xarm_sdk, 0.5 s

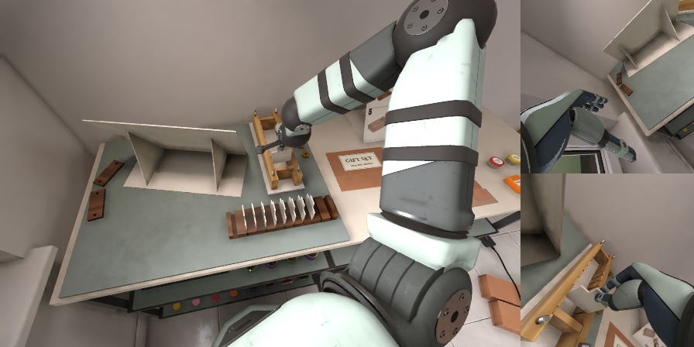R 499 -347 163, 6 -12 -99, 90 -42 11, 0, tips 14 34 105, 14 44 106, 5 38 52, -8 36 46. L 390 342 351, -1 0 -100, -97 25 1, 81, tips 13 10 103, 18 -89 104, 3 -89 105, -11 -90 102. Base. Head -31 53. Camera 117 -38 673, 51 -31 -80, -51 -86 0
right.set_servo_cartesian([499.2, -347.3, 163.1, 173.9, 4.5, 64.4])
right.set_gripper_position(0)
right.move_thumb(13.5, 33.6, 104.6)
right.move_index(14.3, 44.2, 105.6)
right.move_middle(5.4, 37.7, 52.5)
right.move_ring(-8.2, 36.0, 46.4)
left.set_servo_cartesian([390.3, 342.0, 350.9, 179.5, 0.1, -104.2])
left.set_gripper_position(850)
left.move_thumb(12.6, 10.3, 103.3)
left.move_index(17.7, -89.0, 104.3)
left.move_middle(3.4, -89.5, 105.3)
left.move_ring(-10.6, -90.1, 102.1)
base.move(0.0, 0.0, 0.0)
head.move(-31.0, 53.2)

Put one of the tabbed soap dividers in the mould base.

right.set_servo_cartesian([499.2, -348.4, 156.3, 173.9, 4.2, 64.4])
right.move_thumb(15.7, 43.7, 101.3)
right.move_index(15.2, 33.5, 101.9)
right.move_middle(5.4, 37.7, 52.3)
right.move_ring(-8.2, 36.1, 46.4)
left.set_servo_cartesian([390.4, 342.0, 350.9, 179.5, 0.1, -104.2])
base.move(0.1, 0.0, 0.0)
